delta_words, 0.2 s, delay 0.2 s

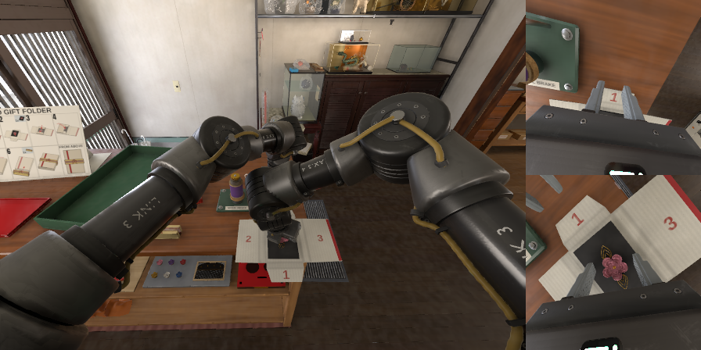R 62 531 380, 19 91 37, 90 -1 -44, 68. L 50 513 530, 0 100 0, 100 0 1, 32. Base. Camera 555, 0 62 79, 100 0 0

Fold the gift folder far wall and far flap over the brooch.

R up 9 tipaway 1 ccw 5 tipright 1 B500500500
